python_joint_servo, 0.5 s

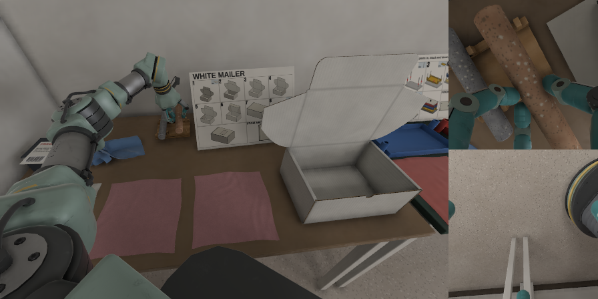R joints 78 25 80 118 40 139 -104, 172 -584 118, 0 0 -100, 0 100 0, 142, tips 0 -82 147, 71 41 147, -71 41 147. L joints 78 57 -66 56 -136 95 -83, 607 574 94, 29 8 -95, 61 -78 12, 22, tips 0 31 147, 7 -9 143, -12 -8 143. Torso joints 307. Base. Head 30 42. Camera 99 43 549, 64 37 -67, 50 -87 0
right.servo_j([1.357, 0.428, 1.400, 2.058, 0.696, 2.427, -1.820])
right.gripper.move(0.142)
right.move_thumb(0.000, -0.082, 0.147)
right.move_index(0.071, 0.041, 0.147)
right.move_middle(-0.071, 0.041, 0.147)
left.servo_j([1.354, 0.994, -1.156, 0.971, -2.369, 1.667, -1.450])
left.gripper.move(0.022)
left.move_thumb(0.000, 0.031, 0.147)
left.move_index(0.007, -0.009, 0.143)
left.move_middle(-0.012, -0.008, 0.143)
torso.move(0.307)
base.move(0.000, 0.000, 0.000)
head.move(0.523, 0.734)

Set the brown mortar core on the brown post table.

right.servo_j([1.356, 0.428, 1.399, 2.057, 0.697, 2.428, -1.818])
left.servo_j([1.282, 1.234, -1.141, 1.531, -2.362, 1.747, -1.194])
left.gripper.move(0.007)
left.move_thumb(0.000, 0.011, 0.139)
left.move_index(0.009, 0.007, 0.139)
left.move_middle(-0.014, 0.003, 0.141)
base.move(0.000, 0.000, -0.001)
